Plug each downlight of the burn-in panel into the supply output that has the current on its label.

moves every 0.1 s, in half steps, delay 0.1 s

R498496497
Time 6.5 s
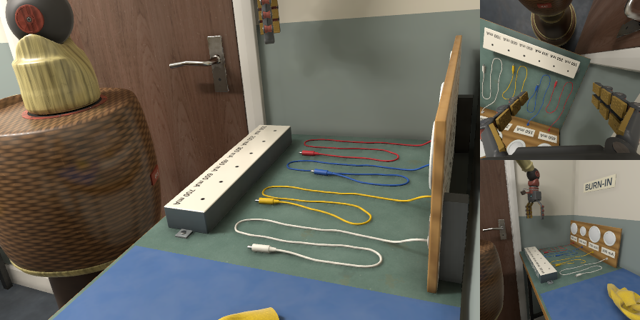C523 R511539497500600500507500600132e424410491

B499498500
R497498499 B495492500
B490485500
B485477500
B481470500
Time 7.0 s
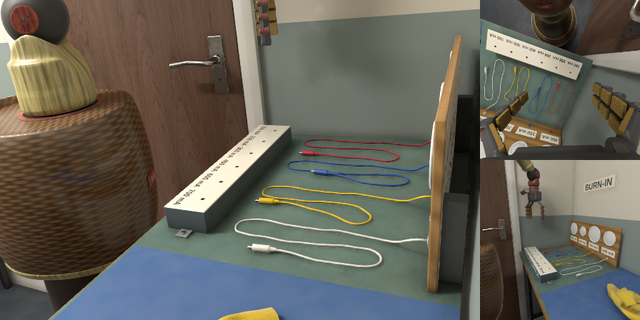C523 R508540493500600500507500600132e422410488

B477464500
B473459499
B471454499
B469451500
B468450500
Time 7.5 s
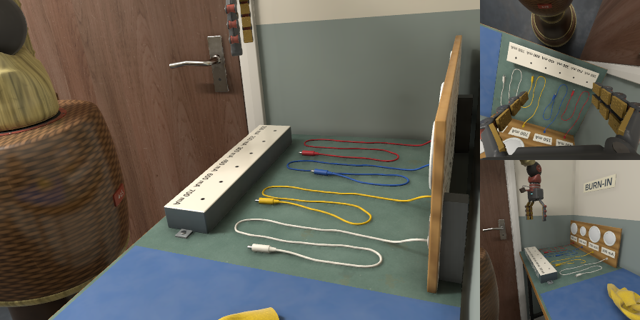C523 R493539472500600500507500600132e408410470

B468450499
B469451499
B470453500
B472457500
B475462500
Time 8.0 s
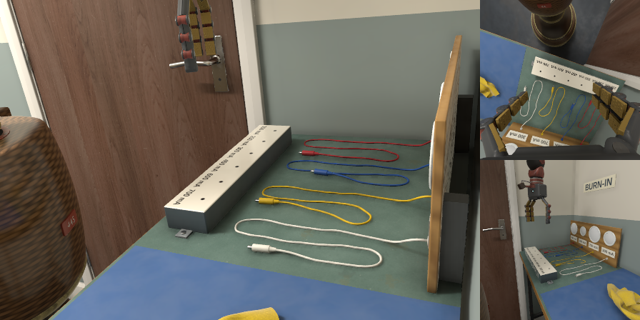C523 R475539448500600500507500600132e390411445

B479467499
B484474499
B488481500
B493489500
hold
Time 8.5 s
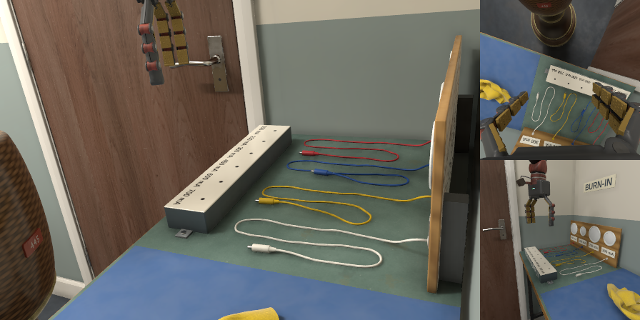C523 R465539434500600500507500600132e379411430

hold
hold
hold
hold
hold
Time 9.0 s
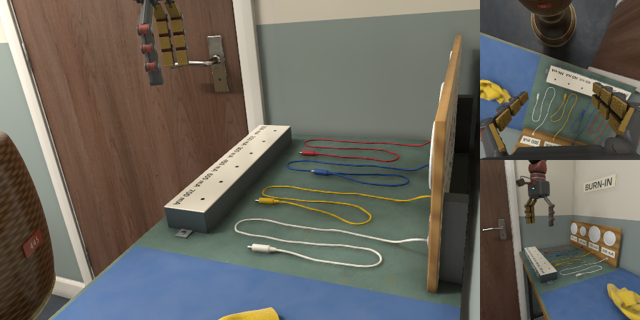C523 R465540434500600500507500600132e378411429

hold
hold
R499498498500458500460
R496496498500416500460
R496496498500398500460
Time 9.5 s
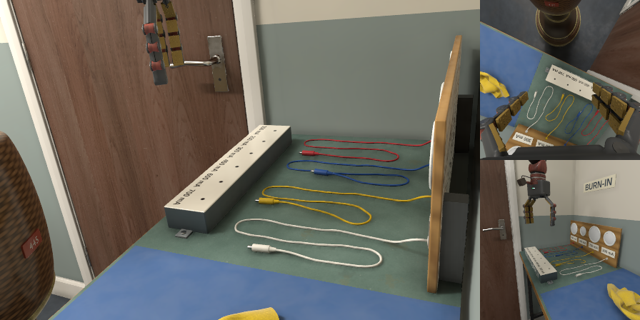C523 R465540434500600500487500599132e378411429

R496496498500398500500
R499498498500398500460
R499498498501398502460
R499498498501398502460
R498496497500398500460
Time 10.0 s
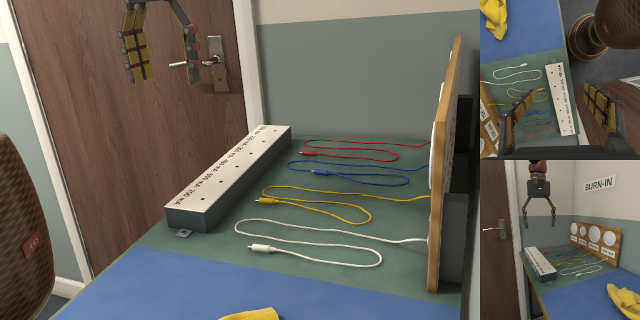C523 R465539434499600500412499548100e379411429

R496496498502398499460
R497496499502402499460
R504502500500434500460
R513508499500468500460
R526518500500480500466
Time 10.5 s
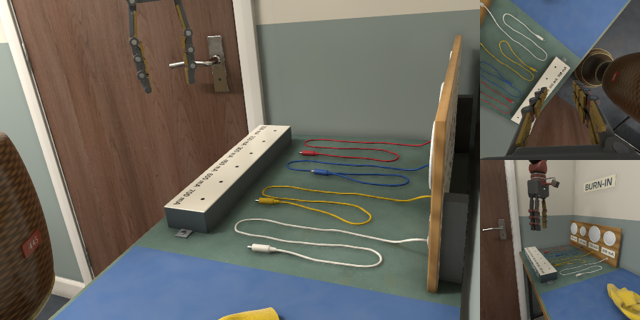C523 R466540434500600500404500473054e379411429

R536524501500476500500
R546532501500470500500
R553538502502466499500
R556540502501462497500
R556540502501462497500
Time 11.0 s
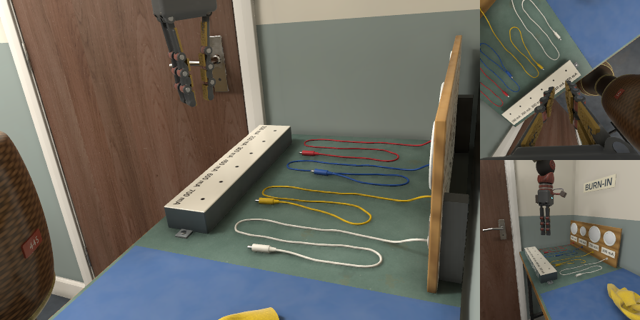C523 R478549435499600500414499449024e392416430

R556540502501462497500
R556540502501462497500
R558540501499460498500
R556540502500462500500
R550546501502464499500
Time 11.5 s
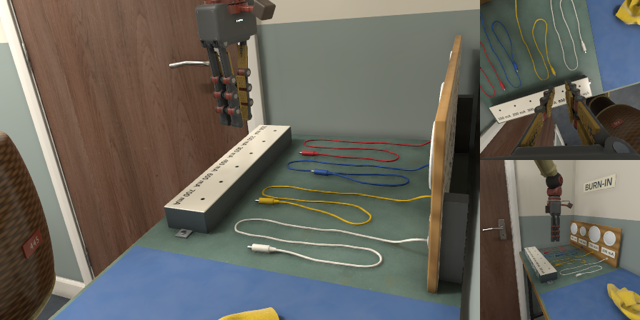C523 R493560436499600499437499422024e409425431

R543554501501466497500
R529566501501470497500
R516572499501474497500
R504570500501480497500
R499560498501484497500
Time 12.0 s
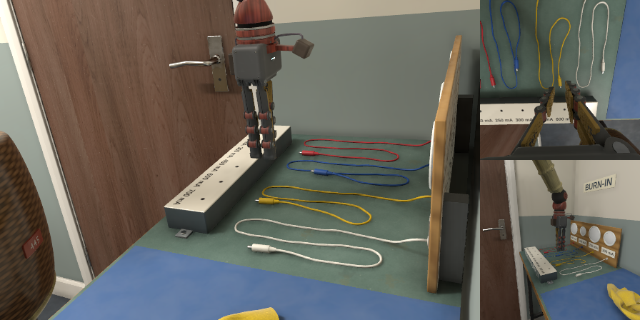C523 R502578436499600500461499408024e423437431

R496542498
R496526498500496500500
R497510499
R497504499
hold
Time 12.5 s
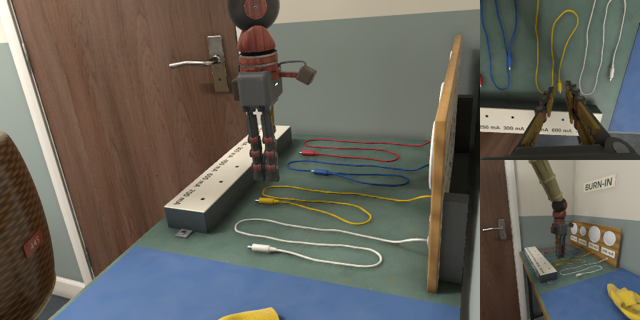C523 R502587436499600500467499406024e427443432

hold
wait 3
R498494497
R497494495
hold
R496496498
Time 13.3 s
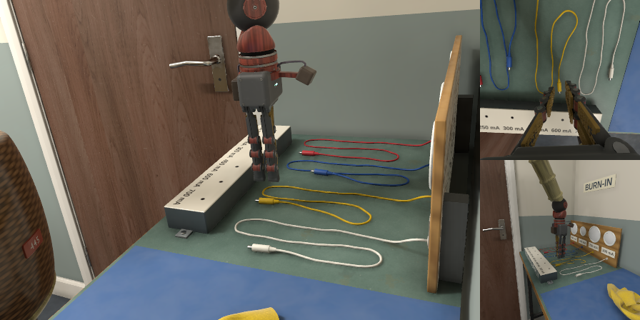C523 R502586436499600500467500406024e427443431

hold
R497498499502500499495
R497510499
R497524499
R496542500
R496554500
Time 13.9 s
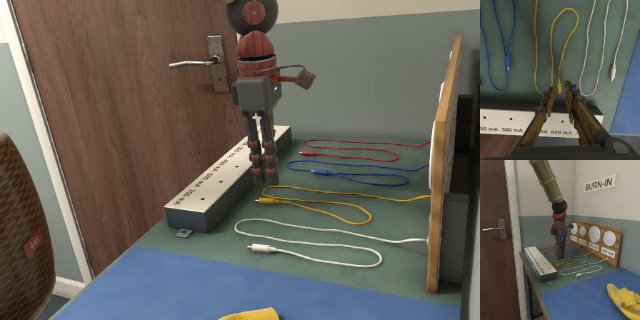C523 R502589436500600500467500406022e428444431

R495548496
R496532493
R496514493499500498500
R494506494
R494502494
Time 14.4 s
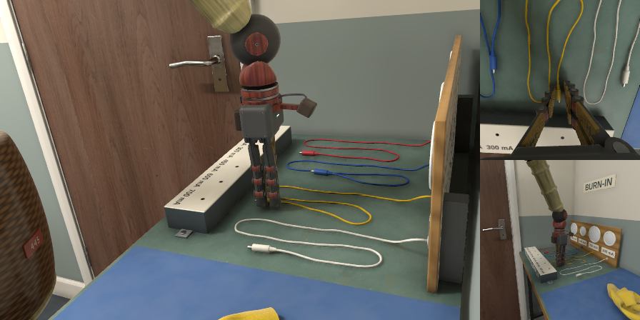C523 R502600436500600500467500406020e432451431

hold
hold
R499496498500500500481
hold
hold
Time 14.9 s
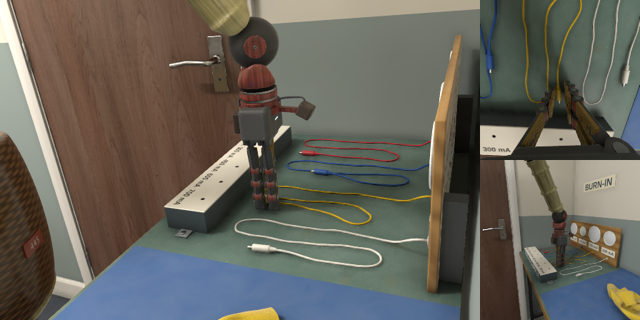C523 R501601435500600500467500406019e433451431

hold
hold
hold
hold
hold
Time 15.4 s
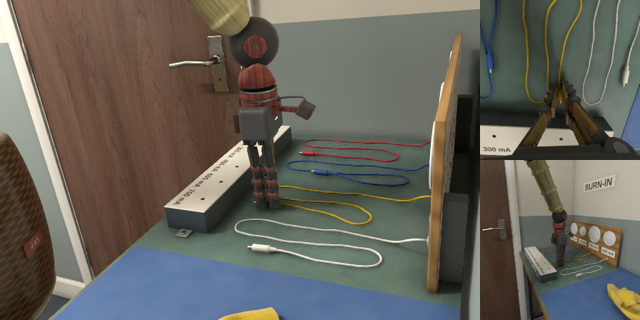C523 R501601435500600500467500406011e433451431

hold
hold
R499488498501500497500
R497476499498500494500
R497456499497500488500
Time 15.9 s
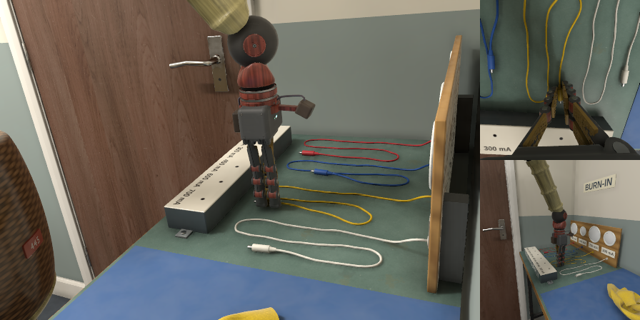C523 R501600435501600500467500406011e432450431

R496436500493502481500
R494418499489502476500
R493408497489504471500
R493404497487506468500
R491410496486506466500
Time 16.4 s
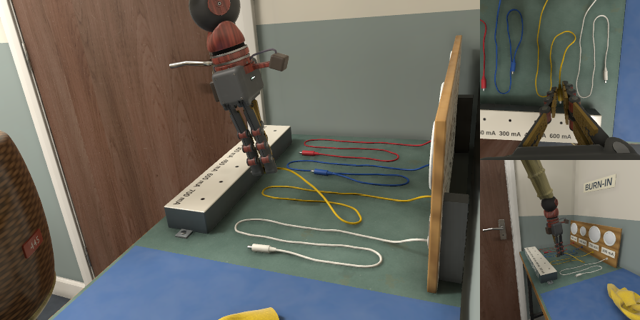C523 R500581435522597492465500406011e418436433

R485428495486504466500
R478446495486504466500
R470466493486506466500
R464480492487504468500
R461492492488504470500
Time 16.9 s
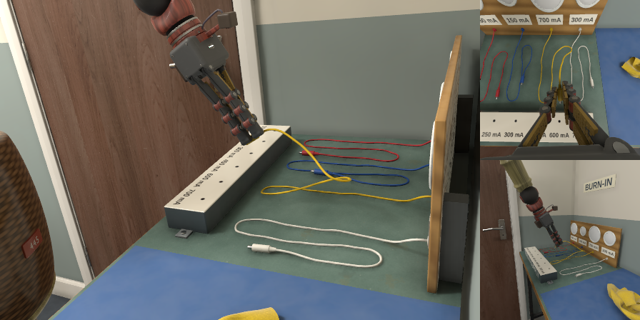C523 R495567434549585479461500408011e393430435

R460494490487504468500e431542499
R457496489486504466500
R456498490486504466500
R454496491485504465500e456538502
R451498491483504466500
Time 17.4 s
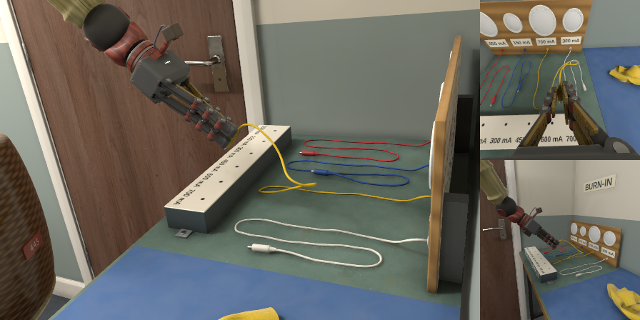C523 R484566432570564467458500409011e370443434

R454498491483504466500e498528511
R454500491485504465500
R454502491485504465500
R459510491483504466500
R467518493481504467500e588544560
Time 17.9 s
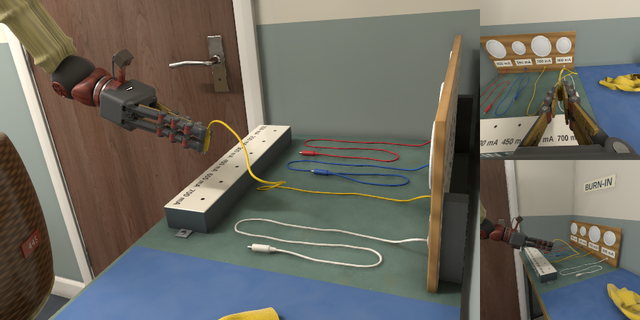C523 R472567430584534458455500411011e370449437

R477528493483502470500e598562563
R485536495486502474500e595572563
R490542495488502477500
R492542495489500479500
R492534495492500484500e560572535
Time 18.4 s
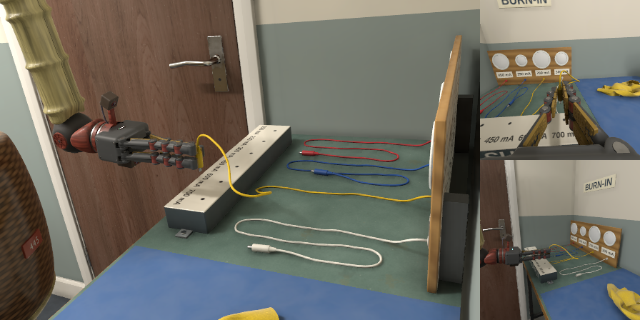C523 R469575430588507454454500411011e390465452

R494528494495500492500e549548528
R498518497e532526517
R498512497e522516512
R499504498e518508510
Re514506507
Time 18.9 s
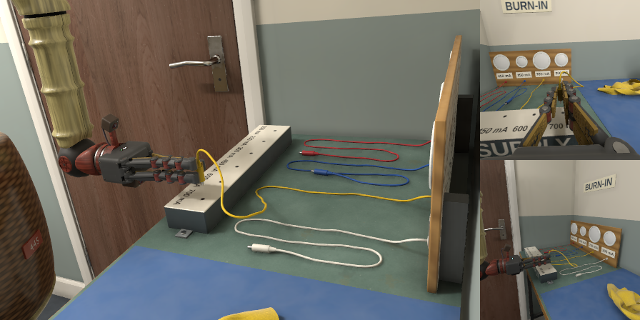C523 R468581429589500454454500411011e400477457

R499500498
hold
hold
hold
hold
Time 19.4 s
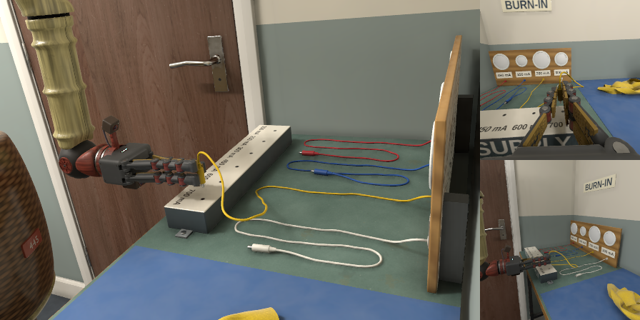C523 R468582429589500454454500411011e402477458

hold
R496500498
R496506498
R495512496
R494516494
R494516494
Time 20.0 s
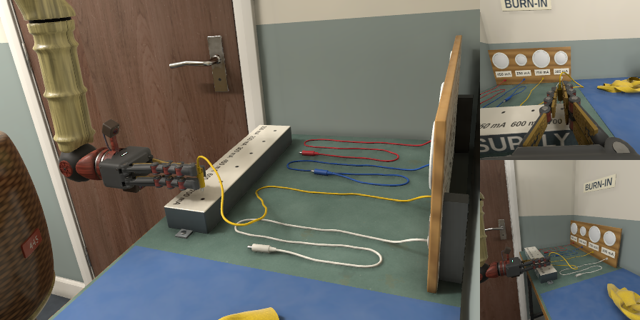C523 R468584429589500454454499411011e403479459

R495514496
R496514498
R497512499
R497508499
R499508498
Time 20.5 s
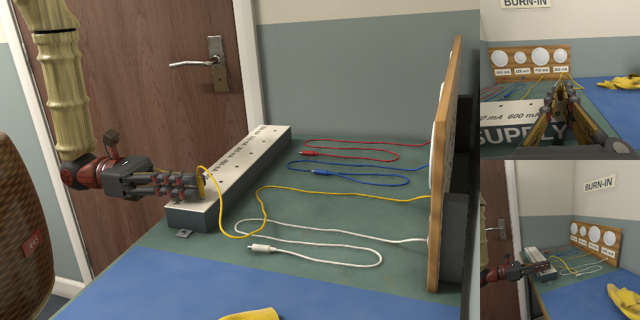C523 R467588429589499453453500411011e404484459

Re557508533
hold
hold
hold
R497508499
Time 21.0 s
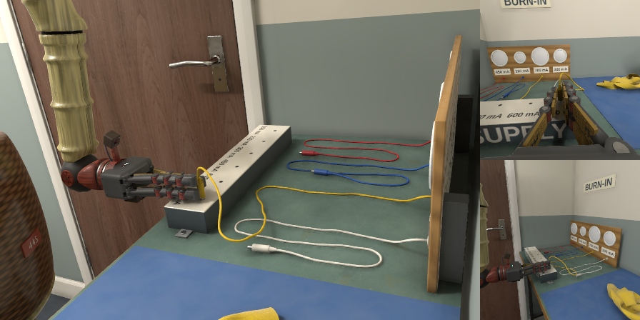C523 R467588428588499453453499412011e408485461

R497514499
R499518498
R499520498
Re527510516
hold
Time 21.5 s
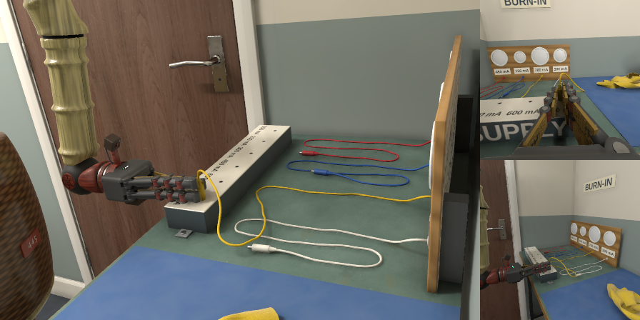C523 R467589428588498453453499412011e408487462

R499510498
R497504499
R497500499
R497496499
R497494499
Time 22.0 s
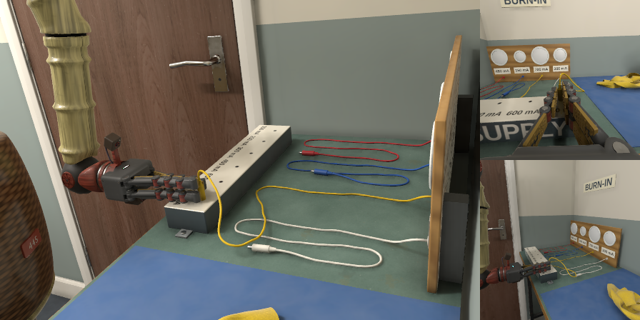C523 R467589428588499453453499412011e410486463

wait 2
R497496499502500499513
hold
R496496500
Re513506509
Re512504507
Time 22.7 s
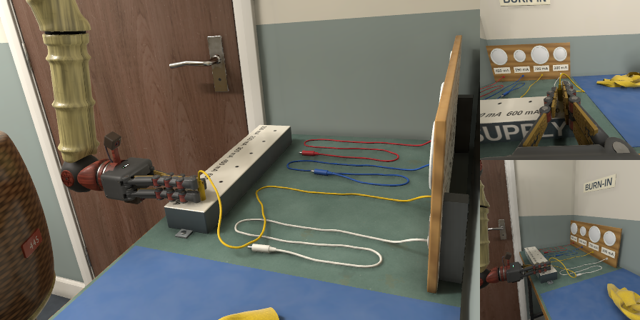C523 R467589428588500453453500412011e409485462

hold
hold
hold
hold
hold
R491496501
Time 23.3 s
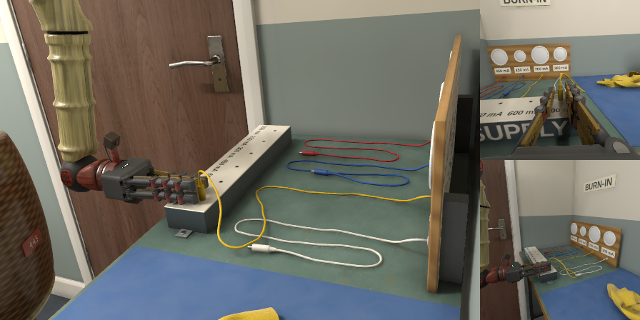C523 R467589429589500453453500411024e411485463

R484492505
R476480511502500503500
R473468513505500508500
R473450513508500516500
R478436510512500523500
